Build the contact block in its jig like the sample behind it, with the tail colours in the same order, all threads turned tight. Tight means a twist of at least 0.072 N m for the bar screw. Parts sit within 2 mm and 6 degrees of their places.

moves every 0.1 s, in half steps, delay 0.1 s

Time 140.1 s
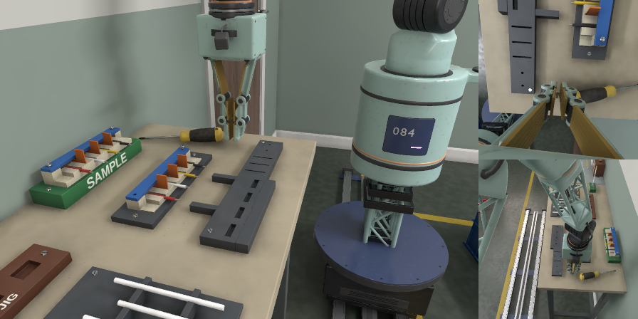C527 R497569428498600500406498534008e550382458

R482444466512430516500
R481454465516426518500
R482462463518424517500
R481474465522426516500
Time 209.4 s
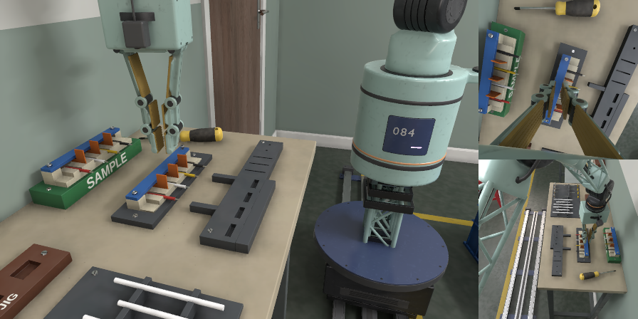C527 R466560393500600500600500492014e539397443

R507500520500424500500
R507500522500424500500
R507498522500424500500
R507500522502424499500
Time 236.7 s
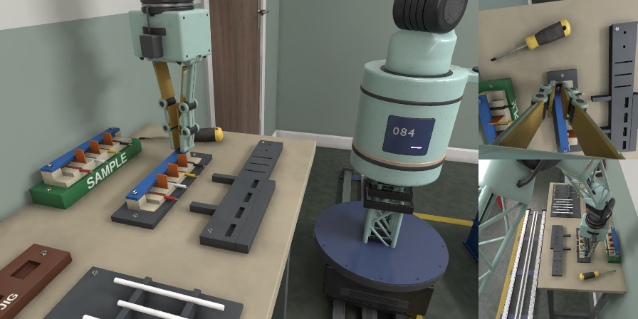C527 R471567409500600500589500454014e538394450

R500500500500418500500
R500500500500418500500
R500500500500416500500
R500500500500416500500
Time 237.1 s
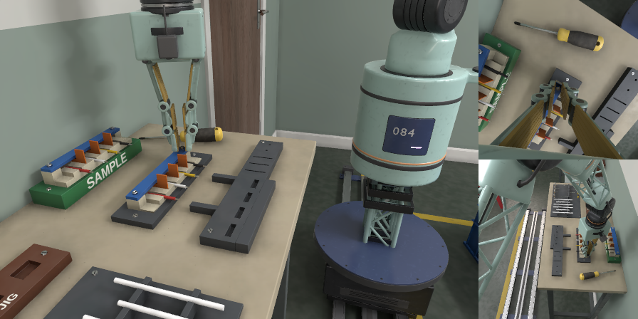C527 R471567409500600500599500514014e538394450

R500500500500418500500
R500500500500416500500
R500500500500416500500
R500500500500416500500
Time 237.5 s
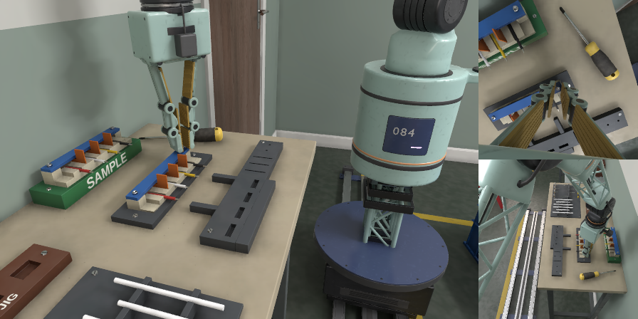C527 R471567409500600500572500569014e538394450

R500500500500416500500
R500500500500418500500
R500500500500418500500
R500500500500416500500
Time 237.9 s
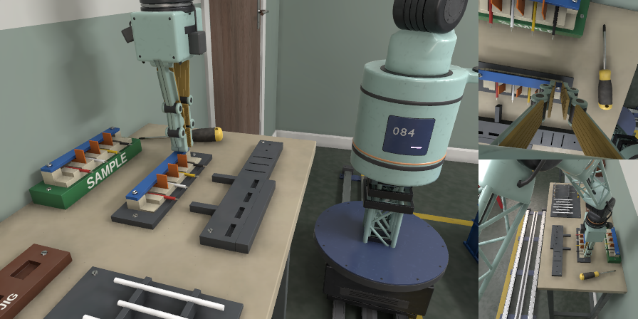C527 R471567409500600500520500598014e538394450

R500500500500416500500
R500500500500436500500
R500500500500468500500
hold
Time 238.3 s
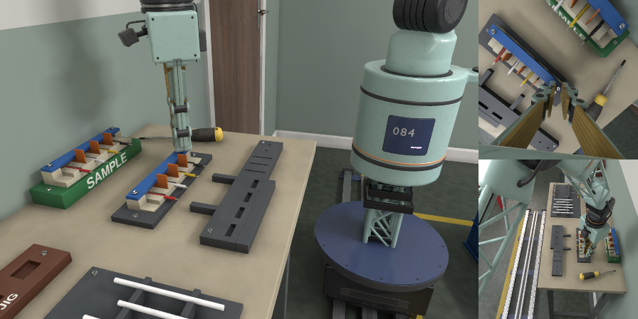C527 R471567409500600500468500595014e538394450

hold
R500500500500508500494
R500500500500516500500
R500500500500542500500
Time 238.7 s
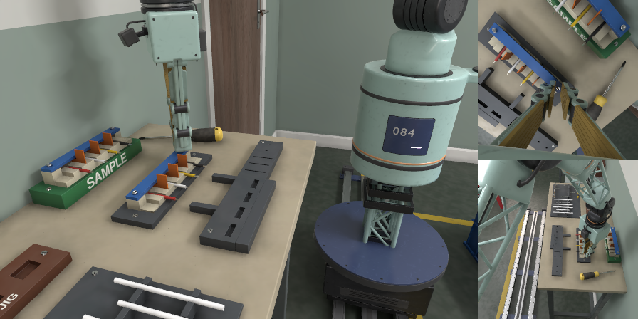C527 R471567409500600500470500595014e538394450

R500500500500568500500
R500500500500582500500
R500500500500584500500
R500500500500584500497
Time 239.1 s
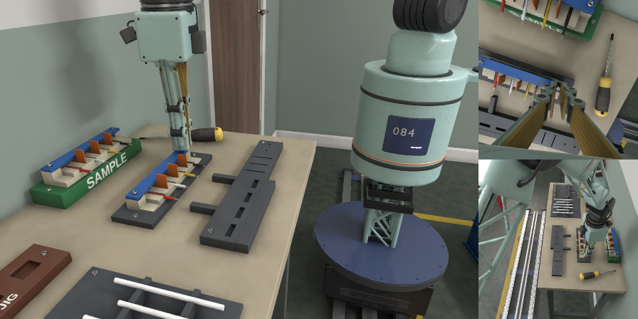C527 R471567409500600500519500598008e538394450

R500500500500584500500
R500500500500584500500
R500500500500584500500
R501500502500584500500
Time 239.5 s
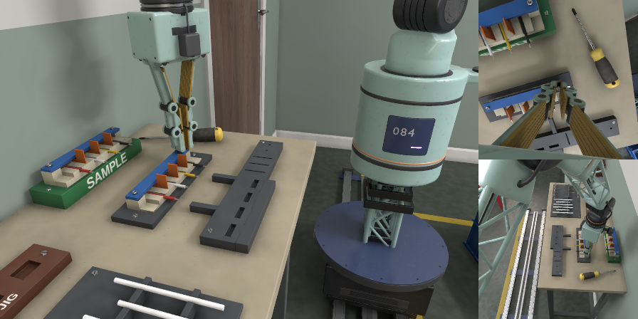C527 R471567409500600500573500569007e538394450

R501500502500582500500
R501500502500582500500
R501500502500584500500
R501500502500584500500
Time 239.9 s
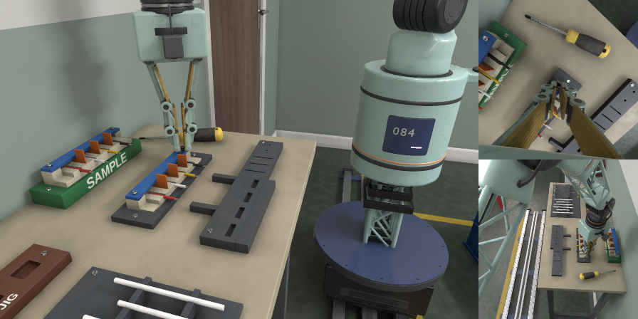C527 R471567409500600500599500515007e538394450

R501500502502584499500
R501500502502584499500
R501500502500582500500
R501500502500582500500
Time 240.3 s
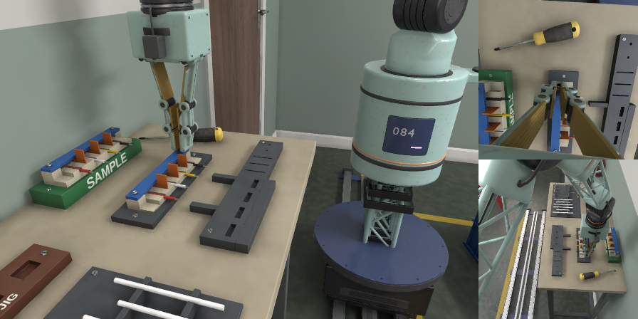C527 R471567409500600500589500454007e538394450

R501500502500584500500
R501500502500584500500
R501500502500582500500
R501500502500582497500
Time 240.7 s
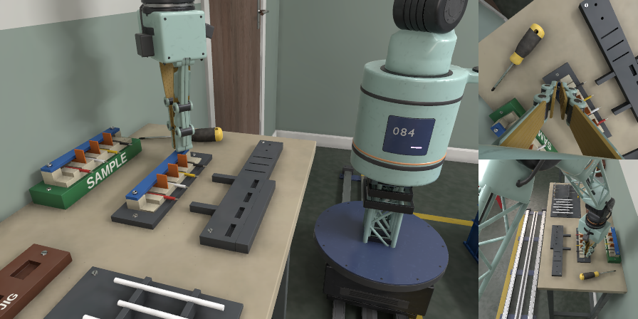C527 R471567409499600500546500411007e539394450

R501500502500584497500
R501500502500584500500
R501500502500582500500
R501500502500582500500
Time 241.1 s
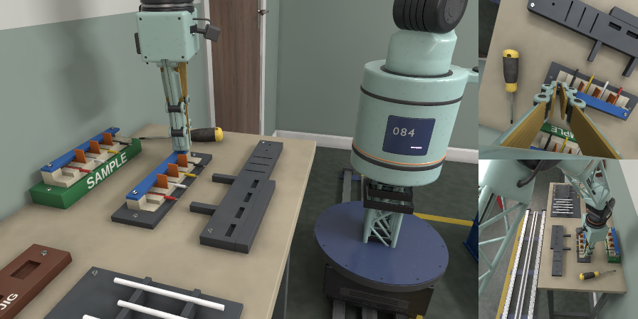C527 R471567409500600500487500401007e538394450

R500500500500584500500
R500500500500584500500
R500500500500584500500
R500500500500584500500
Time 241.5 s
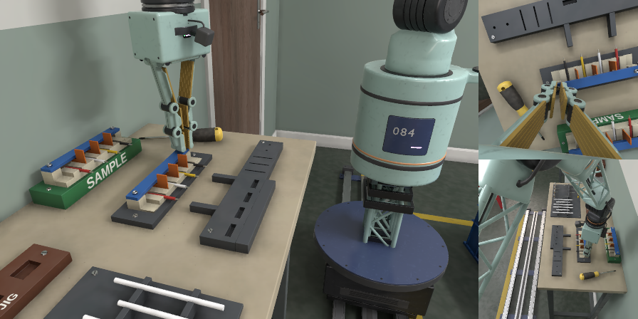C527 R471567409500600500432500427007e538394450

R500500500500582500500
R500500500500582500500
R500500500500584500500
R500500500500584500500
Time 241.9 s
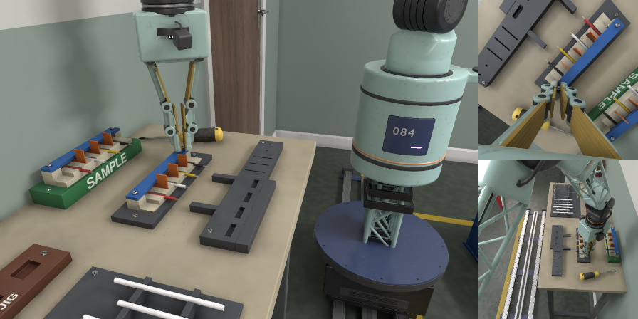C527 R471567409500600500402500480007e538394450

R500500500500584500500
R500500500500582500500
R500500500500582500500
R500500500500584500500
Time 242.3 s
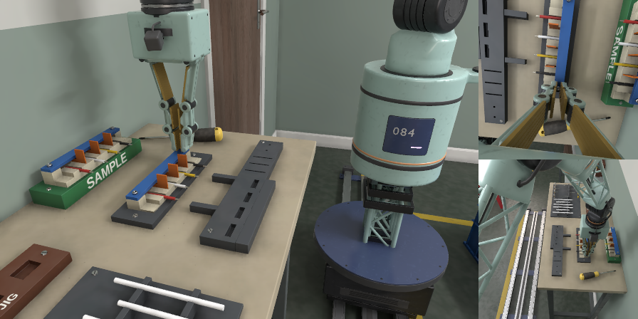C527 R471567409500600501408500540007e538394449

R500500500498566501500
R500500500498532501500
hold
hold
